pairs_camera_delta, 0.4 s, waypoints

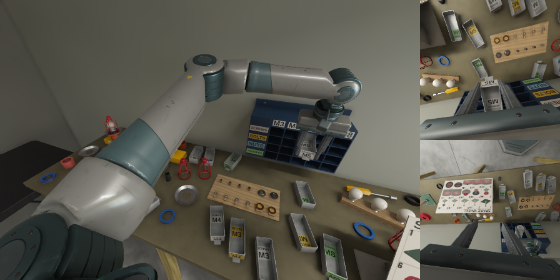R 400 68 159, 29 49 82, -81 -33 48, 68. L 349 46 601, 10 70 71, -90 -23 36, 51. Base. Head 38 34. Camera 629, 0 -83 -56

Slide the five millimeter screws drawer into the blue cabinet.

R: position x=+1 y=+0 z=+1 | L: position x=+29 y=-37 z=+38 rotation rx=-4.0 ry=-4.2 rz=-0.9 grip=-11 | base forward=+0 left=+0 turn_left=+0.0
